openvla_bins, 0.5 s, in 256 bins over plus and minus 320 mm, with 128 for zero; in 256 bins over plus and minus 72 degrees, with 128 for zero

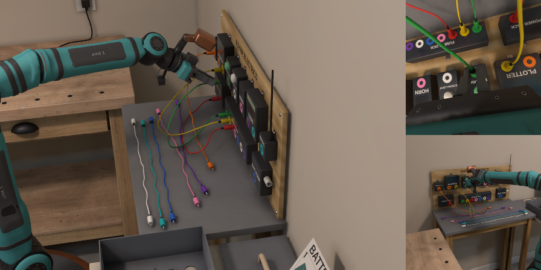R 25 -174 1960, 82 40 41, -17 -51 84, 14. Camera 1088, -3 -85 -52

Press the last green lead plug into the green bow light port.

131 128 128 128 128 128 0
